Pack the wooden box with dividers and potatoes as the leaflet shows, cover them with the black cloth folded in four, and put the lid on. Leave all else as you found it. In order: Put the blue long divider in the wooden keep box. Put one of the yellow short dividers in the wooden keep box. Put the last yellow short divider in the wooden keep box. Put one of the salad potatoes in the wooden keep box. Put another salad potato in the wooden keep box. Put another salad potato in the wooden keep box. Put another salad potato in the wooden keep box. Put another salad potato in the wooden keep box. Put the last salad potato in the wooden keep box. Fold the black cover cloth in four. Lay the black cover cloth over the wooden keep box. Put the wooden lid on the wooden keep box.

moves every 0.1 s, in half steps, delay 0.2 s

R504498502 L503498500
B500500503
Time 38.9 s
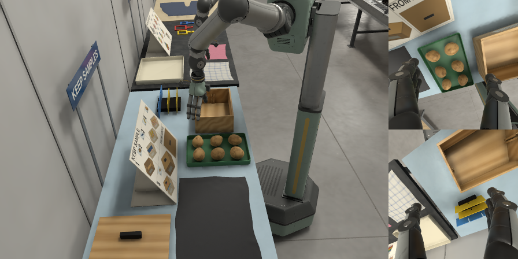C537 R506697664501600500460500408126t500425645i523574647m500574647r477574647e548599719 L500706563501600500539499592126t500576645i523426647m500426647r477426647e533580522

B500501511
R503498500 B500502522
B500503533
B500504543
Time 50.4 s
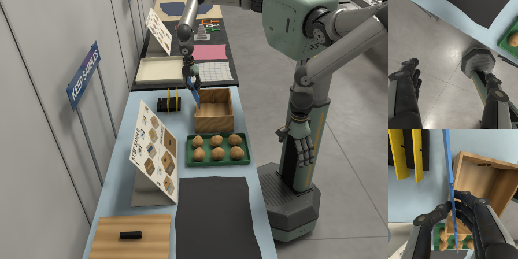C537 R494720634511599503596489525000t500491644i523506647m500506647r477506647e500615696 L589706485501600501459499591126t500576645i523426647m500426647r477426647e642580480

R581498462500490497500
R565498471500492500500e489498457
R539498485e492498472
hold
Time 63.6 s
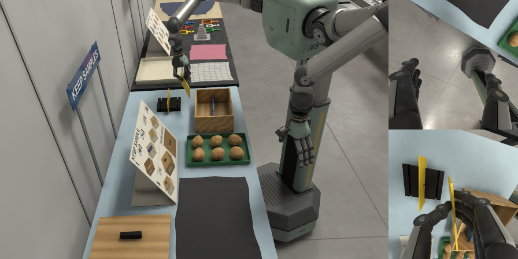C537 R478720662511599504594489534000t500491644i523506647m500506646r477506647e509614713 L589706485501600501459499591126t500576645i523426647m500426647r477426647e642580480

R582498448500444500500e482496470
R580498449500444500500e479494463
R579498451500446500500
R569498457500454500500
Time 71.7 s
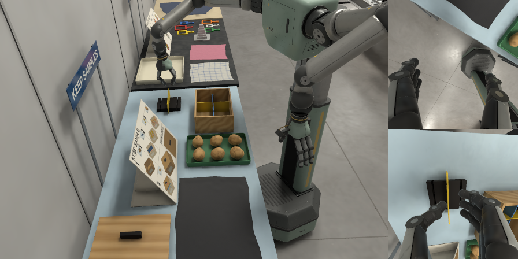C537 R453727670513599500599487505024t500478645i523520647m500520647r477521647e502620700 L589706485501600501459499591126t500576645i523426647m500426647r477426647e642580480

R503498500
hold
hold
hold
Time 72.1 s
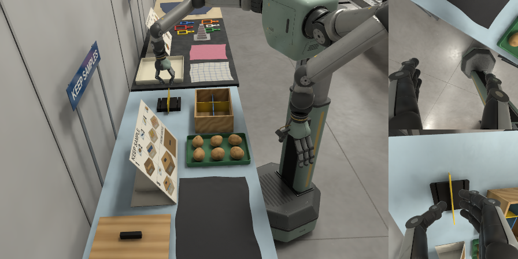C537 R452727670511599500599489502024t500478645i523520647m500520647r477521647e502620700 L589706485501600501459499591126t500576645i523426647m500426647r477426647e642580480

R503518503
R505538503
R508550503
R505552503
R504548502
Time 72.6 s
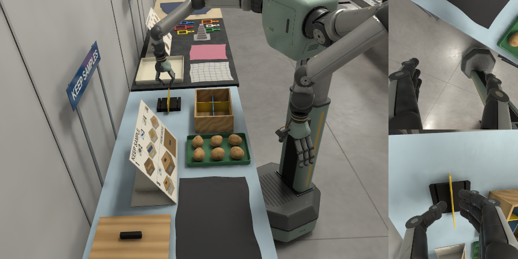C537 R452733671512599500599488502024t500478645i523520647m500520647r477521647e502624698 L589706485501600501459499591126t500576645i523426647m500426647r477426647e642580480

R501542502
R503540500
R504536502
R501520502
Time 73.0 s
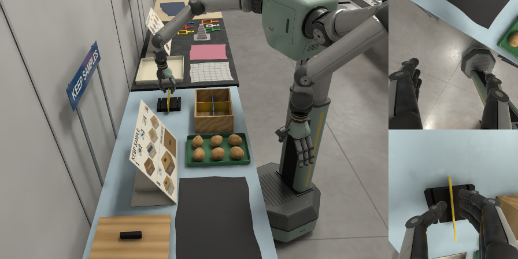C537 R452743671512599500599488502024t500478645i523520647m500520647r477521647e501628696 L589706485501600501459499591126t500576645i523426647m500426647r477426647e642580480

R503506500
hold
hold
hold
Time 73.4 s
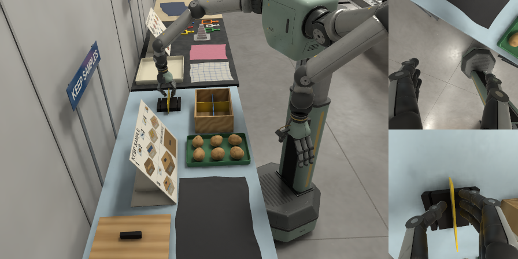C537 R452748671511599500599489502024t500478645i523520647m500520647r477521647e501632694 L589706485501600501459499591126t500576645i523426647m500426647r477426647e642580480

Rt500503500i500496500m500497500r500496500
Rt500504500i500494500m500495500r500494500
R501498502t500504500
Rt500504500i500494499m500495500r500494499
Rt500504500i500494499m500495500r500494499
